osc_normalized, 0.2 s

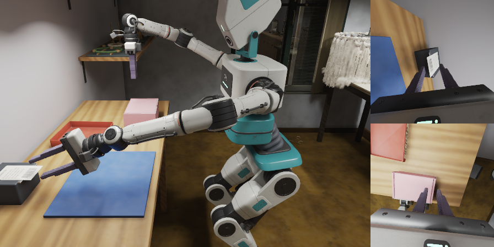R 562 -235 1012, 0 0 -100, -5 -100 0, 29. L 794 406 894, 92 -7 -38, 38 -3 93, 48. Base. Camera 419 1142 1351, -8 -91 -40, -100 8 0

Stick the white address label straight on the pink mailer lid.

[0.000, 0.000, 0.000, 0.000, 0.000, 0.000, 0.55, 0.071, -0.007, -0.030, 0.000, 0.000, 0.000, 0.24, 0.000, 0.000, 0.000]
